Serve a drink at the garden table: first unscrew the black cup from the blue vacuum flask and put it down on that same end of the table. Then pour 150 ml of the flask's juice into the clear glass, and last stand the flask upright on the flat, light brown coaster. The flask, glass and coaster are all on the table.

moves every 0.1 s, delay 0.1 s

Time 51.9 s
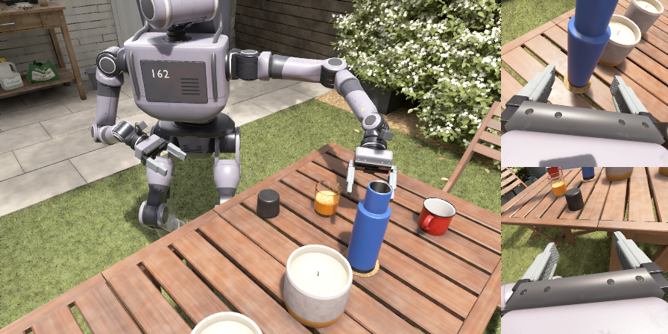C534 R439657489584534458455500411094e351666563 L578641427480559422403500525094e572595538

Re500501500 L505497516516499496500e500492500
L504499510509499497500
L501499503503500499500
hold
L500499499
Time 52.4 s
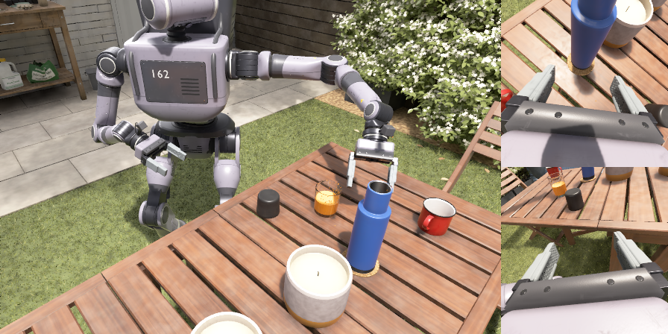C534 R439657488584534458455500411094e351666563 L580641431483571432403500524094e572593539

hold
hold
hold
hold
hold
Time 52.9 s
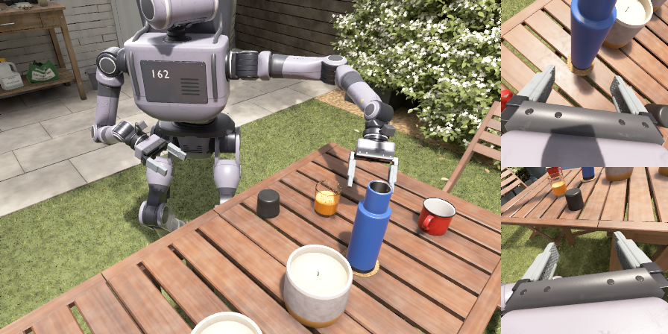C534 R439657488584534458455500411094e351666563 L580640431483571431403500524094e572593538

hold
hold
hold
hold
hold
